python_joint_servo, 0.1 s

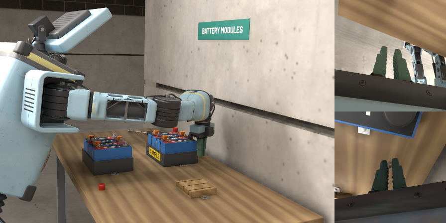R joints 110 32 -83 57 82 -90 -73, 651 -305 62, 0 -1 -100, 99 13 0, 9. L joints 141 82 -97 126 -77 101 -143, 369 385 197, -1 0 -100, -15 -99 0, 13. Torso joints 402. Base. Camera -467 -1329 495, 66 73 -17, 74 -67 3
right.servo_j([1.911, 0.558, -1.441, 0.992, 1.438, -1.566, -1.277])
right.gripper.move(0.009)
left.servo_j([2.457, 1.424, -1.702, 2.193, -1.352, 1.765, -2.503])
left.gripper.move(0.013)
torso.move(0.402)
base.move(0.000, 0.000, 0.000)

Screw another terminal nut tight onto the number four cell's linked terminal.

right.servo_j([1.916, 0.560, -1.438, 0.996, 1.439, -1.573, -1.275])
right.gripper.move(0.000)
left.servo_j([2.458, 1.425, -1.701, 2.194, -1.352, 1.766, -2.503])
